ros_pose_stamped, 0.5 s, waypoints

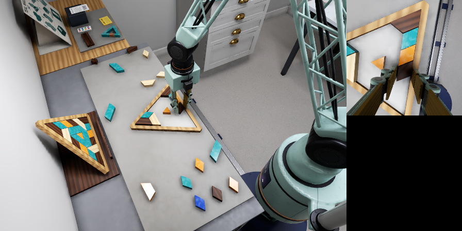R 587 -126 56, 1 0 -100, -71 -71 -1, 39. Base. Camera 401 526 926, 19 -55 -81, -95 -31 -1
pose: {position: {x: 0.5871, y: -0.1259, z: 0.0564}, orientation: {x: -0.924, y: 0.382, z: -0.003, w: 0.003}}
gripper: {position: 0.0394}
base: {forward: 0.0000, left: 0.0000, turn_left: 0.000}

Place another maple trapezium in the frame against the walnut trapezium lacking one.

pose: {position: {x: 0.6066, y: -0.1503, z: 0.0918}, orientation: {x: -0.952, y: 0.305, z: -0.003, w: 0.001}}
gripper: {position: 0.0504}
base: {forward: 0.0000, left: -0.0001, turn_left: 0.000}
